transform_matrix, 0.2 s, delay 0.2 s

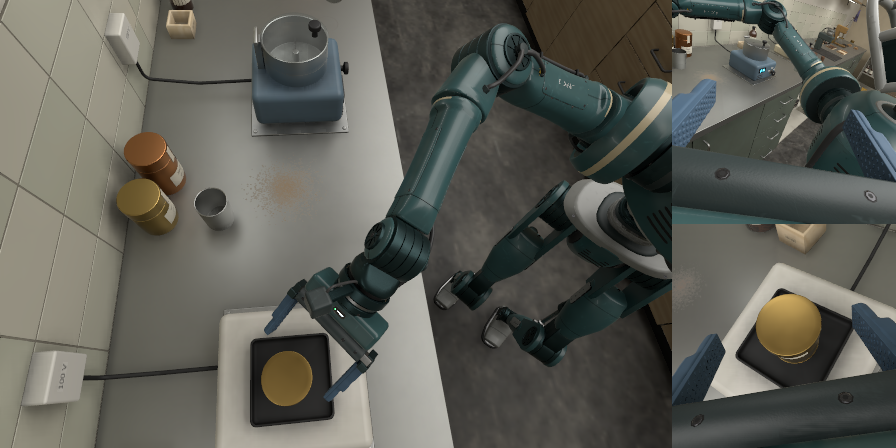R 687 -396 236, 76 -6 -65, -8 -100 0, 110. L 317 116 427, -23 -97 -7, -97 22 8, 110. Camera 697 -363 771, -33 -22 -92, -64 77 5
right matrix: 0.650 -0.082 0.756 0.687 -0.055 -0.997 -0.062 -0.396 0.758 -0.001 -0.652 0.236; gripper: 0.110
left matrix: 0.065 -0.972 -0.225 0.317 -0.085 0.220 -0.972 0.116 0.994 0.082 -0.068 0.427; gripper: 0.110

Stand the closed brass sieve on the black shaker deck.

right matrix: 0.652 -0.082 0.753 0.645 -0.056 -0.997 -0.061 -0.393 0.756 -0.002 -0.655 0.274
left matrix: 0.065 -0.972 -0.225 0.317 -0.085 0.219 -0.972 0.116 0.994 0.082 -0.069 0.427
